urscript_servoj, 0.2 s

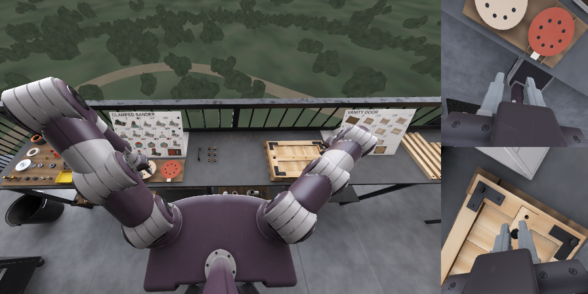R joints 51 81 -10 64 1 25 0, 450 -661 102, 22 -26 -94, -78 -63 -1, 15. L joints 36 36 -2 136 0 11 -16, 298 357 192, -1 0 -100, 34 -94 0, 34. Torso joints 790. Base. Camera 11 -4 871, 53 -1 -85, -3 -100 0
servoj([0.8838, 1.4058, -0.1717, 1.1162, 0.0139, 0.4425, -0.0071]) # right
rq_move(214) # right
servoj([0.6204, 0.6239, -0.0419, 2.3798, 0.0001, 0.1852, -0.2772]) # left
rq_move(163) # left
set_torso([0.790])
set_base([0.000, 0.000, 0.0000])

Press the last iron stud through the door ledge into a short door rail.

servoj([0.9176, 1.5157, -0.1981, 0.9480, 0.0142, 0.5156, -0.0060]) # right
rq_move(254) # right
servoj([0.6206, 0.6251, -0.0419, 2.3788, -0.0026, 0.1851, -0.2747]) # left
set_base([0.000, 0.000, -0.0003])
